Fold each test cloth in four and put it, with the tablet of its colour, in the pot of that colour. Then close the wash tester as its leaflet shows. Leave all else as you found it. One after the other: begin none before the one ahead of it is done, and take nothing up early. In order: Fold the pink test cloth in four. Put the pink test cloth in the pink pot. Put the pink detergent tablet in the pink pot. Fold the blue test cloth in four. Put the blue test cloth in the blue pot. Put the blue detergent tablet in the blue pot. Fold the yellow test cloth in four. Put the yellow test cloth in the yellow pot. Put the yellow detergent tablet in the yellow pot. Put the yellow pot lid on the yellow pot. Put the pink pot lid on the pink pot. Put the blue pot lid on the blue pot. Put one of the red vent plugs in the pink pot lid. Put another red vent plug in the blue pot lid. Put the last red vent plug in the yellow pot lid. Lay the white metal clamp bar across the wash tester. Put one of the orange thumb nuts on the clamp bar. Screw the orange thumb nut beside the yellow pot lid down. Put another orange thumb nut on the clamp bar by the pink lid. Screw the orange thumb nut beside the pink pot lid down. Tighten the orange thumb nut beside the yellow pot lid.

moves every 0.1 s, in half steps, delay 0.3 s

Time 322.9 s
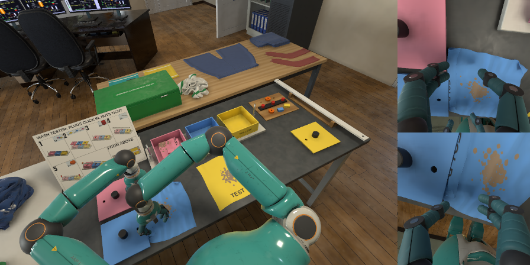C546 R447696323500600500565500576050t500466645i512533646m488533646e511615354 L427695358500600500589500547054t500536645i512465647m488465647e387633295

R523500529500472500500t500505500m500495500e527502523 L500492490500480500500t500503500i500497500m500497500
R523500529500472500500t500504500i500495500m500495500e529500521 L500494490500480500500
R523500527500472500500t500501500i500499500m500499500 L502496490500480500500t500503500i500497500m500497500e500488492
R523500527500472500500t500505499i500496499m500496499 L502496490500482500500
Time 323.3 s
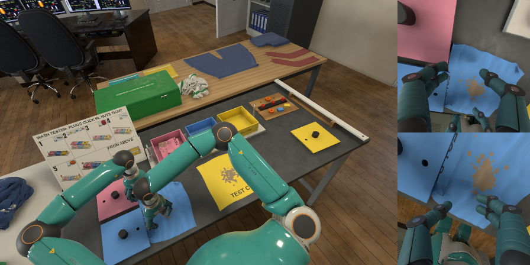C546 R451695329500600500549500587041t500471645i512529646m488529646e517616360 L427694356500600500581500559059t500539645i512462647m488462647e386632293

R521498527500472500500t500504500i500496500m500495500 L502494490500482500500t500503500i500497500m500497500
R521500527500472500500t500504500 L502496490498480500500
R521500527500472500500t500504501i500496501m500496501 L502496492498480500500t500503500i500497500m500497500
R521502525500470500500t500504500i500496500m500496500 L502496492500480500500
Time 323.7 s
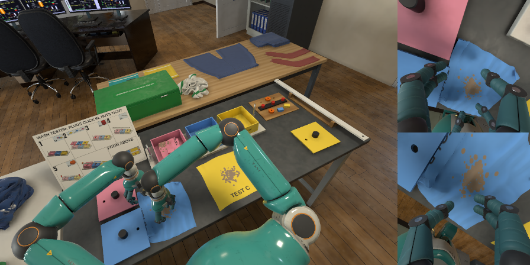C546 R456695335500600500529500596033t500475645i512525646m488525646e523617365 L427693354500600501572500570065t500542645i512459647m488459647e386631291

R519502527500470500500t500504500i500495500m500495500 L504496492500480500500t500503500i500496500m500496500
R521504527500468500500t500504500i500495500m500495500 L504496492500482500500t500503500i500497500m500497500
R523506529500466500500t500501500i500499500m500499500 L504498492500482500500t500504500i500497500m500497500
R521510529500464500500t500505499i500497499m500497499 L502498492500480500500m500498500
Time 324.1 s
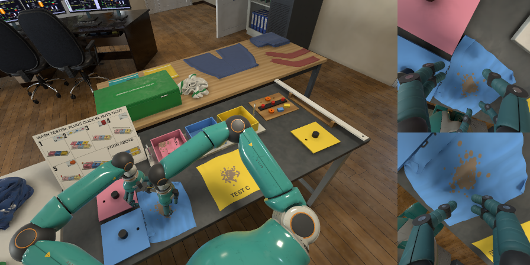C546 R461695341500600500507500600023t500480645i512521647m488520647e529620369 L428692352500600500560500580071t500545645i512457647m488457647e386630290

R521512527500464500500t500501500i500498500m500499500e521510513 L502500490500480500500t500503500i500497500m500497500
R519514525500464500500t500503499i500497499m500497499 L504500490500480500500
R517516521500466500500t500502501i500498501m500498501 L504500492500482500500t500503500i500496500m500496500
R513520515500470500500t500499500i500501500m500501500 L506500492500482500500
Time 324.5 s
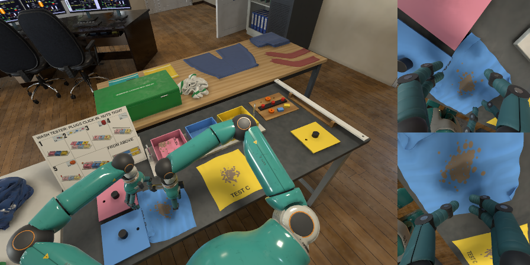C546 R465697347500600500481500598016t500484645i512517646m488516646e535623373 L428691350500600500548500588078t500548645i512453647m488453647e386629289

R510522510500476500500t500503499i500498499m500498499 L506500492500480500500t500503500i500497500m500497500
R508526504t500502500i500497500m500497500 L506500490500480500500m500498500
R506526502t500502500i500498500m500498500 L506502490500480498500t500503500i500497500m500497500
R504520502502500500500t500505498i500496499m500496499 L508502492500480498500
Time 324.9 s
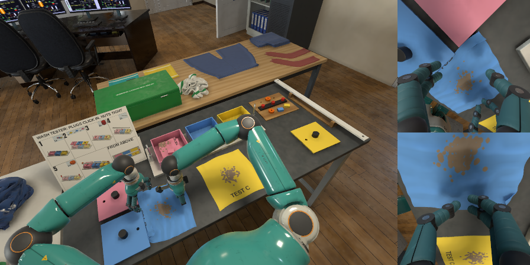C546 R469701351500600500458500591013t500485645i512516646m488515646e538626376 L430691348500600500534500594084t500551645i512450647m488450647e385629288

R502512500t500500501i500499500m500499500 L510502492498482500500t500503500i500497500m500497500
R500506500t500501500i500499500m500499500 L510502492500482500500e504490500
Rt500504498i500497499m500497499 L510502492500480500500t500503500i500497500m500497500
R504504500t500499500i500501500m500501500 L512502493500480500500
